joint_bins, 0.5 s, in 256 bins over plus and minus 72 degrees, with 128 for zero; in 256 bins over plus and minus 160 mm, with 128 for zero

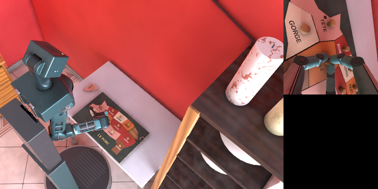R joints 30 -19 112 35 -105 6, 336 2 40, 61 18 -77, 63 -70 33, 9, tips 0 -15 152, 6 4 148, -14 8 152. Torso joints 764. Base. Camera -202 -645 1736, 42 30 -86, 68 -73 8

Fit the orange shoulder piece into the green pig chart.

128 128 131 128 126 130 25 129 116 132 133 127 128 117 137 134 128 128 128 128
